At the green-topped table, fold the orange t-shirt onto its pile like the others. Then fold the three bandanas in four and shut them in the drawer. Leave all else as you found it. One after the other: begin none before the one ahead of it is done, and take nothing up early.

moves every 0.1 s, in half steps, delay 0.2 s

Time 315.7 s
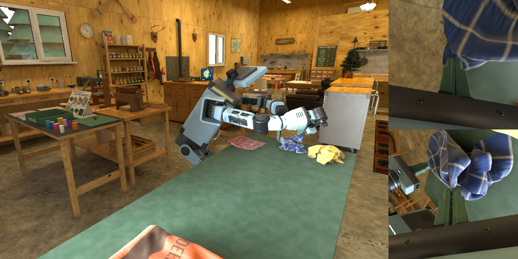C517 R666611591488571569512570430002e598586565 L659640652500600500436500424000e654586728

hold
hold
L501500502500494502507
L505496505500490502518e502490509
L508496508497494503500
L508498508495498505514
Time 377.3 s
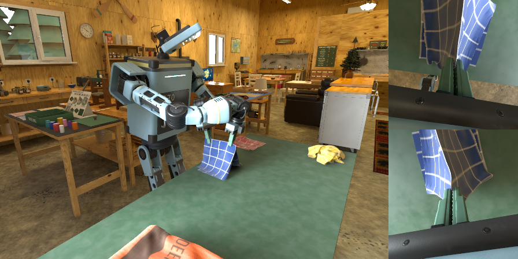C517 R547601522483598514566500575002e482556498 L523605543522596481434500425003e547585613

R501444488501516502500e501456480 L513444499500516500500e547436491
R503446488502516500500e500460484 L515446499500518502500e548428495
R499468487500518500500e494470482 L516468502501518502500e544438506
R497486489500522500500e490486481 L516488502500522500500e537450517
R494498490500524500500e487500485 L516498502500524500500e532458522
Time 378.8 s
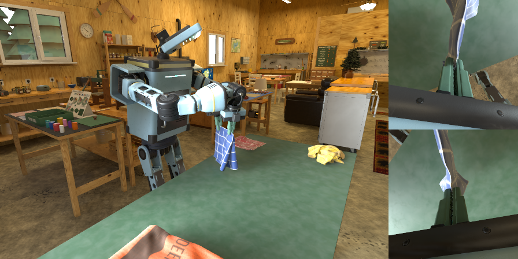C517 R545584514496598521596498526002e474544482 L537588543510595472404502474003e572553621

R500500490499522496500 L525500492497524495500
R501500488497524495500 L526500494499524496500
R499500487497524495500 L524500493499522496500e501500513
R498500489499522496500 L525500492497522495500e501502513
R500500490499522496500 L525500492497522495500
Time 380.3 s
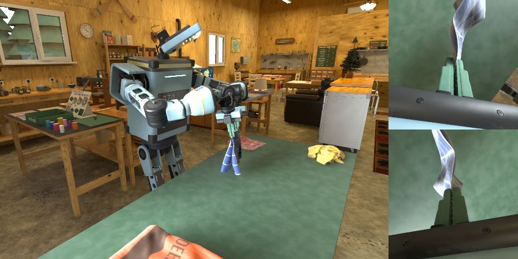C517 R547585505523596513591483463002e463548475 L559588533504594466408517537003e575548625

R506500491502522492500 L529500480500522492500
R506500491502522492500 L529498482500522492500
R506500491500522492500 L531498483500522492500
R506500491499520494500 L529500482500520492500
R503500495501512496500 L517500488501514494500
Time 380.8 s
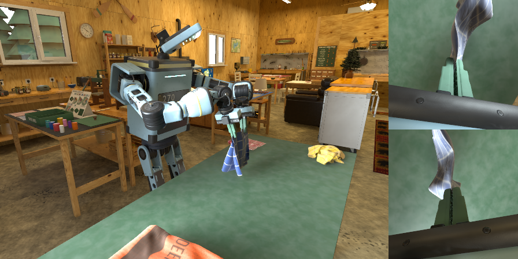C517 R548585503532594509581477446002e460550474 L566588528503594465418523553003e575546623

hold
L500500500500500500500
hold
R500500500
hold
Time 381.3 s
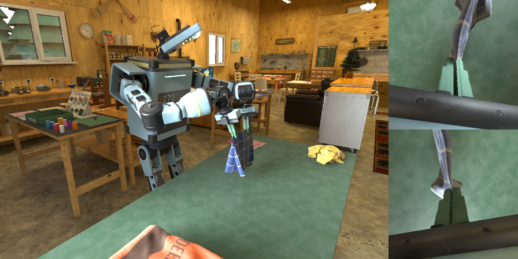C517 R549585502535593506576475440002e459551474 L569588526503594466424525560003e575545621

R500500498500502500500
hold
hold
hold
hold
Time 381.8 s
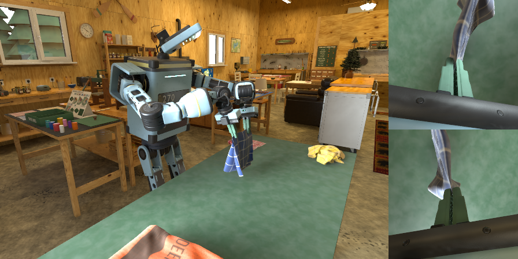C517 R549585502535594506576475440002e459551474 L569588526503594466424525560003e575546621

hold
hold
hold
hold
hold
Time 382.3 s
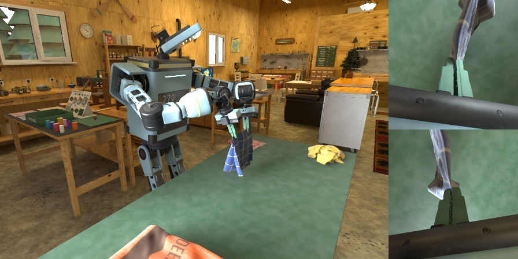C517 R549585502535594506576475440002e459551474 L569588526503594466424525560003e575546621

hold
hold
hold
hold
hold
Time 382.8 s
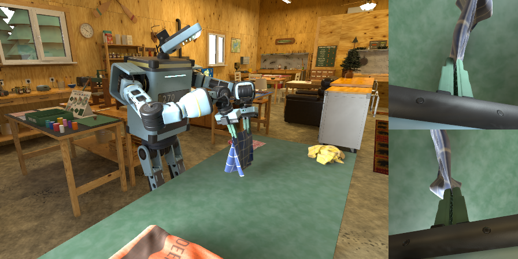C517 R549585502535594506576475440002e459551474 L569588526503594466424525560003e575546621

hold
hold
hold
hold
hold
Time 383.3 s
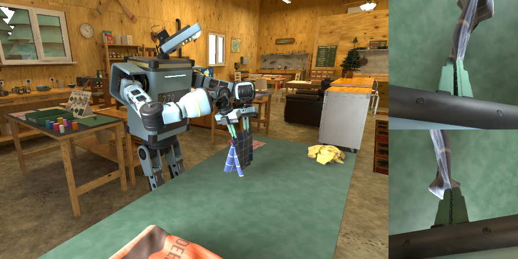C517 R549585502535594506576475440002e459551474 L569588526503594466424525560003e575546621

hold
hold
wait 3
B498502500
B494507500
B489513500
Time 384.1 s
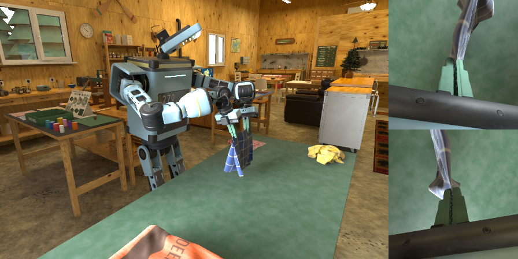C517 R549585502535594506576475440002e459551474 L569588526503594466424525560003e575546621

B484518500
B480523500
R499498504 B477527500
B475530500
B473533501
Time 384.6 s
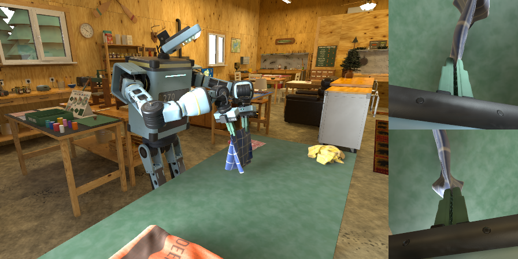C517 R548585512535594506576476440002e459551484 L569588536503594466424525560003e574545631

B471535501
B469536500
L500498502 B470535500
B471534500
B472533500
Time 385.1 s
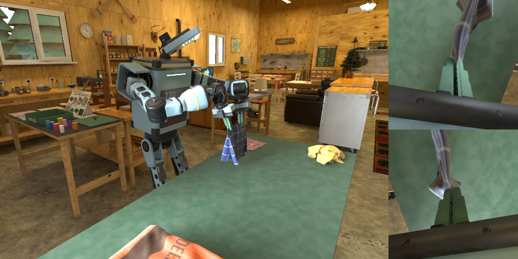C517 R548585539535594506576475440002e458551513 L568588563503594466424525560003e573546660

B474531500
B477527500
B480523500
B484519500
B489513500
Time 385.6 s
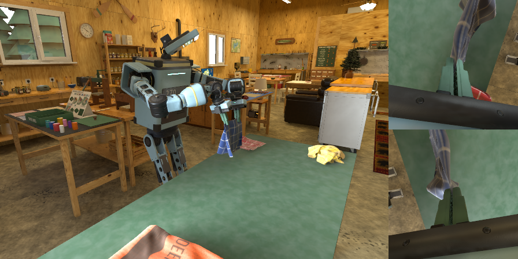C517 R547584559535594506576475440002e457551531 L567588584503594465424525559003e572545678

B494508500
hold
hold
hold
hold
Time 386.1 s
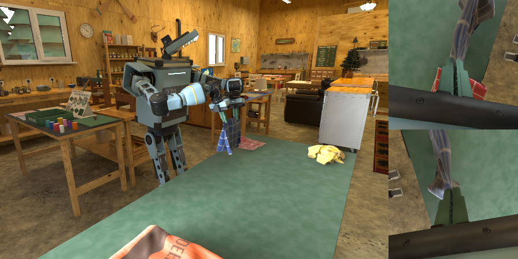C517 R547584568535594506576475440002e457551539 L567588592504594465424525559003e572545686

hold
hold
hold
hold
hold
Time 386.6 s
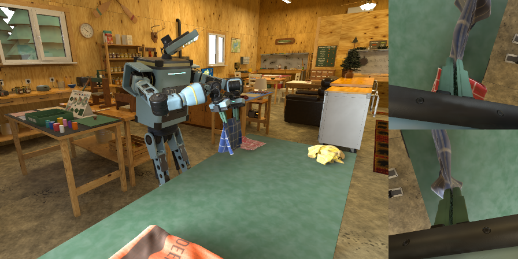C517 R547584567535594506576475440002e457551539 L567588591504594466424525560003e572545686

hold
hold
hold
hold
hold
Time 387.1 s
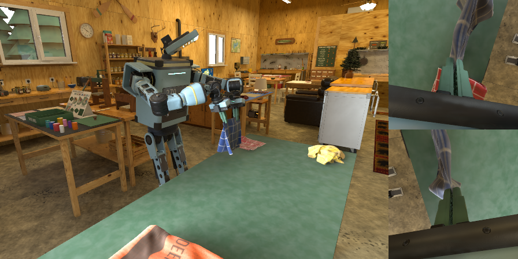C517 R547585567535594506576475440002e457551539 L567588591504594466424525560003e572545686

R518502486499500498500 L518502486499500498500
R535504473495500495500 L536504472495500495500
R543508467495500495500 L541508465495500495500
R541510467495500495500 L541508467495500495500
R541508467496500493500 L543508467496500493500
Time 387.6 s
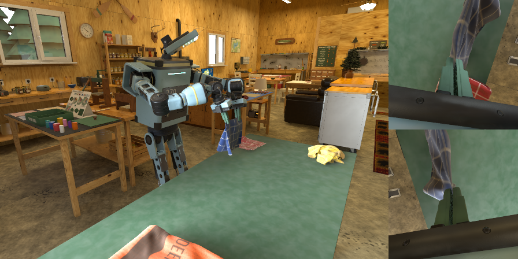C517 R550585564536593505576473440002e459551540 L571589589505593464424527559003e572545684

R540508469496500493500 L541508467494502492500
R540508469495500495500 L540508469493502494500
R540508469493500494500 L540508469495500495500
R540508469494500492500 L541508467495500495500
R536512472496502493500 L538512470495500495500
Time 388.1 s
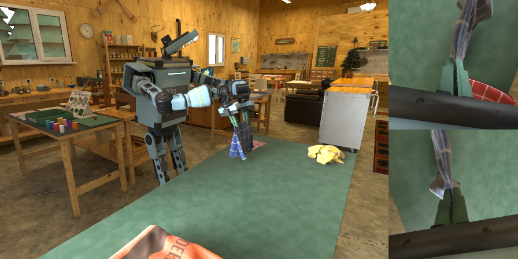C517 R562588555541591501575467442002e464550544 L582591579509591460426533558003e569546678

R518522486495502495500 L518524486496500493500
R497534503495500495500 L496536501496500493500
R487542511496500493500 L487540511495500495500
R485540513498500493500 L485538513495500495500
R475534517497500495500 L477534517495500495500e505516530
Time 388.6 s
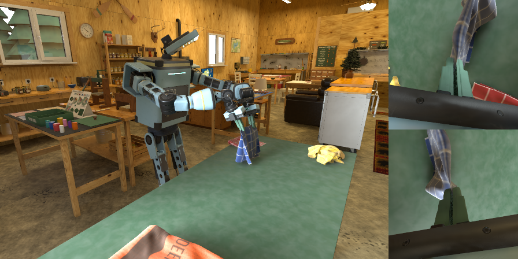C517 R568593550546589496572460443002e466552546 L589597574514589456428540557003e567548674

R467530525495500495500 L470530524495500495500
R464526528495500495500 L466526529495500495500
R465526527497500495500 L465526527497500495500
R480514516 L480514516
hold
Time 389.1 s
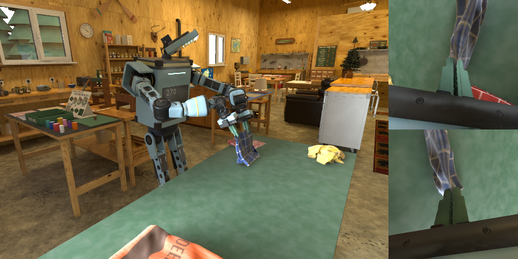C517 R560603557551586493570454445002e456561543 L581606580519586452430546555003e568555684

R500500500 L500500500
hold
hold
R500500500
R498504501e497496495 L498504501
R489514510499500498500 L490514508499500498500
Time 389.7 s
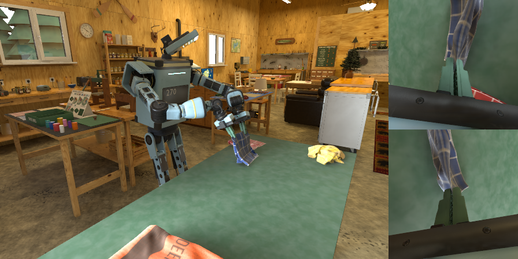C517 R558604558552585492569453445002e455561543 L579608582520585452431547555003e568556685

R480522516497500497500 L480524516497500497500
R475526519497500497500 L475526519497500497500
R475526517497500495500 L477526519497500495500
R477528519497500495500 L477526519497500495500
R475526519497500495500 L475526519497500495500
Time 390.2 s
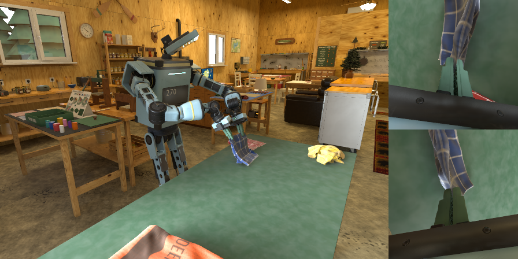C517 R554608561553584491569451446002e452563542 L575612584521584450431549554003e568559688

R473526520495500495500 L475526519495500495500
R472528522496500493500 L474526521494500492500
R472528522494500492500 L472526522494500492500
R470528522494500492500 L473526520494500492500
R470528524494500492500 L474526521494500492500
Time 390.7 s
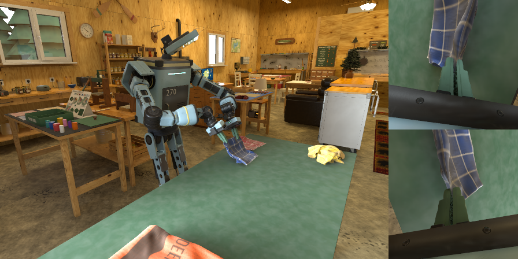C517 R547616566558581488566445448002e445570543 L569619590526581447434555552003e566565694

R472528524494500492500 L474526521494500492500
R472528522494500490500 L473526520494500490500
R473528520494500490500 L473526520494500490500
R473528520494500492500 L475524519494500492500
R475526519494500492500 L479522518494500492500
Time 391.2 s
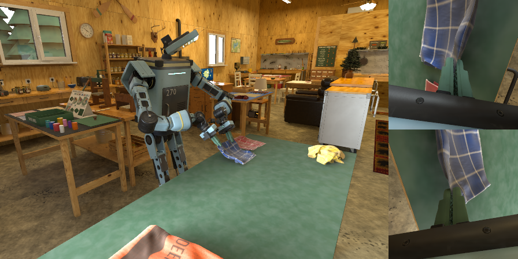C517 R539624573564575483561437452002e436578546 L560627596532575442439563548003e562573701

R477526517496500493500 L479520518494500492500e488516516
R477526517496500493500 L479520518494500492500
R477526517494500492500 L477522517494500492500
R477528519494500492500 L477522517496500493500
R477526519494500492500 L477520517496498493500
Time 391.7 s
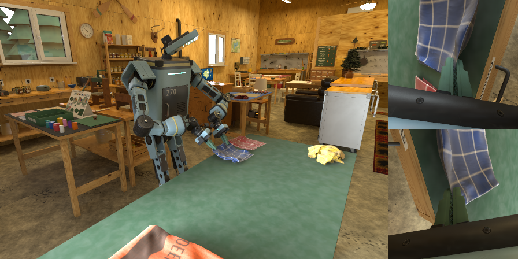C517 R532632578569569479556430456002e429584549 L554633601537569438444570544003e558579706

R480522516495500495500e483514510 L482518514495500495500
R488512507e493504502 L490512508497500497500
R498504501
hold
hold
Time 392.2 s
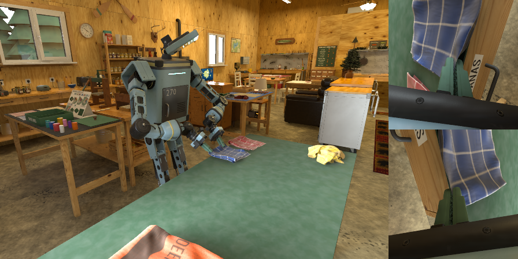C517 R527637582572565476553426459002e426587552 L550637604541564435447574541003e555582709

hold
R498502501500500498540 L498500501500500500540
R495502503500502498540 L497502503500500500540
R496502501500502498536 L497504503500500500535
R497500503500500500500 L495500503
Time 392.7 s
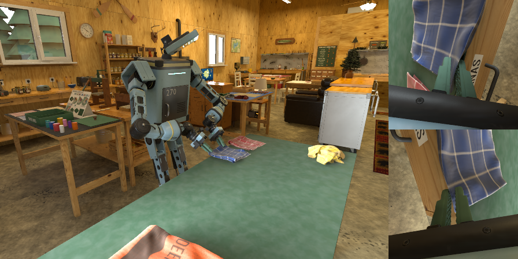C517 R527637582573565476553426459016e426587552 L550637605541565435447574541017e555582709

R485496511 L485496511
R473492520501500502500 L473494520502500500500
R467492525 L467492525503500503500
R467492527501500502500 L467490525
R467492525503500503500 L467492525501500502500
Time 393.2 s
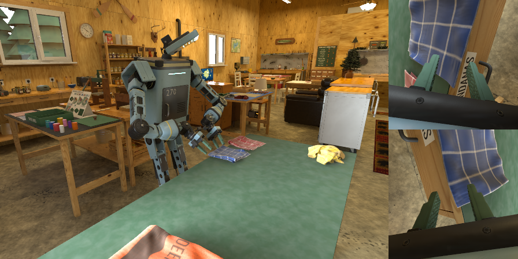C517 R523636585572565476553426458045e423588553 L545636608540565436447574542045e554583711

R470492522 L470494524501500502500
R480496514 L482496514
hold
hold
hold
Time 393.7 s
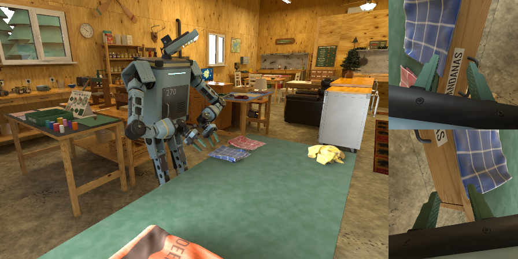C517 R516634591571566477554428457045e419589554 L538635613539567437445572543045e552584715

hold
hold
R502498500 L500498500
hold
L500498498
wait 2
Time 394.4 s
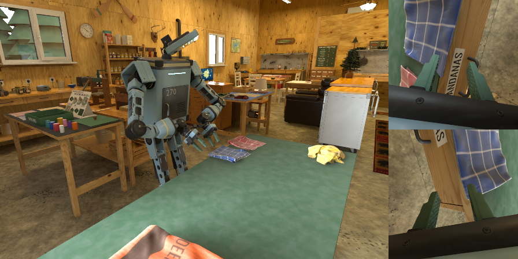C517 R516634591571567477554428457045e419589554 L538634613539567437445572543045e552584715

R501486486495496511500 L504486507508500500500e514486491
R503472470489492522500 L507472512515500497500
R506466465486490523500 L511466513519498496500
R505470464488490526497e537462468 L509468514519498496497
R503468464488490526500e539460468 L509466514519498496500
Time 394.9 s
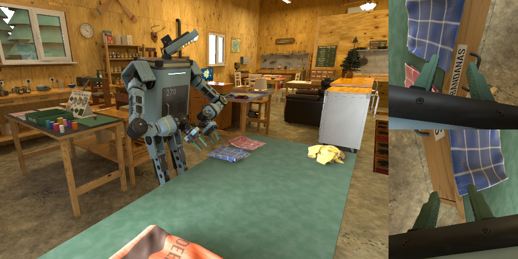C517 R517630586564573476565432464045e424585549 L540629615540572444446569549045e556581712

R503466464488490524500e535462473 L511466515519498498500
R505466464488490524500e532464479 L509468513519498498500
R505464464486490525500 L509466514517498496500
R505466464486490525500 L511466515517498496500
R505470464488490524500 L509468513517498498500
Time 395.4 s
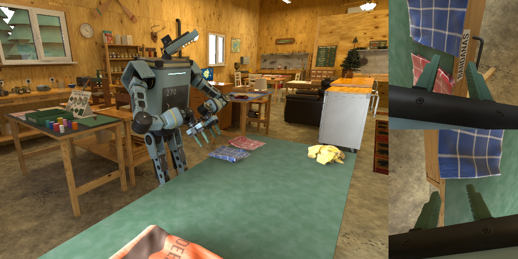C517 R517620576547584472582447479042e433574542 L542620619544579457447561559042e560576707

R510474457496484518500 L507476504507504498500
R514480450505476512500 L505484495497510497500
R515484446510472511500 L502488492492512498500
R515486446508470510500 L502488490492512500500
R517486446508472510500 L504490491490512500500
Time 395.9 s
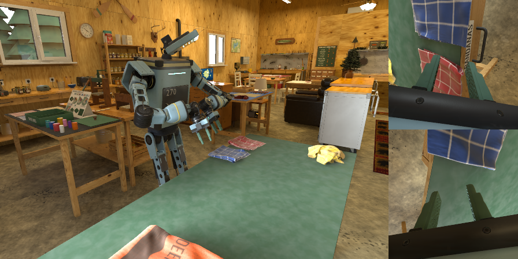C517 R520614565538589477591459494042e435566537 L544614620544580459451559564042e562573706

R517486446510472511500 L504490491490512498500
R517484446508472510500 L502490492492512498500
R515484446508472508500 L502488492490512500500
R515484446508470510500 L504488493490512500500
R513484446508470510500 L502488492492512498500
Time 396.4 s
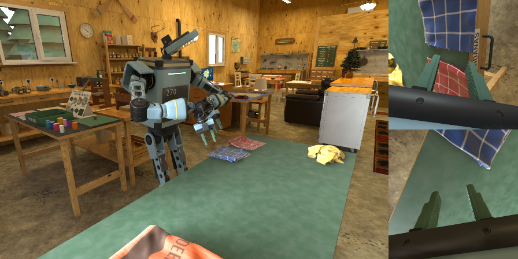C517 R525609549533594496593468518042e433555531 L545611617538575447460566564042e564570712

R515484448508472510500 L502488492492512498500
R514486452508474510500 L502490492492512500500
R507492469505482505500 L501494496494508501500
R502498490
hold
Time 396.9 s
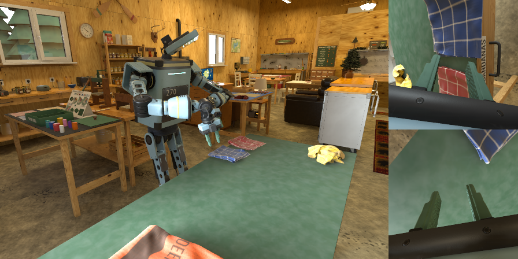C517 R528605536524597509589474537042e437551531 L545608616533571438467570563042e565568716

hold
hold
hold
R500502498 L502502499
hold
hold
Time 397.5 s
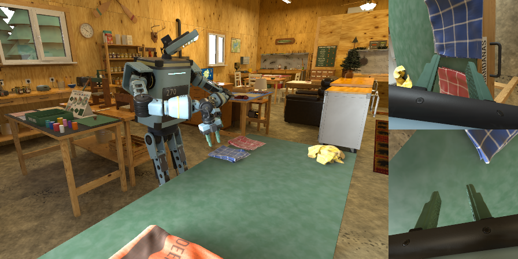C517 R528606536524597510589474538042e438550531 L545608616533571438467570563042e565568717

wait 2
B500502500
B500505499
R500500500 B499508498
B499511498
B499513498
